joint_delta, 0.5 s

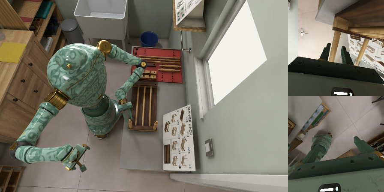R joints 139 76 -108 106 159 -139 84, 403 -424 310, 0 0 -100, 0 -100 0, 110. L joints 70 28 -105 120 -8 -68 -68, 465 -48 104, 76 -62 -22, 63 77 0, 34. Torso joints 302. Base. Camera 718 -326 1297, -19 38 -90, 86 51 3

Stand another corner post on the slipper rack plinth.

R502499499502503498504500 L500502500504500498500500 B487526496
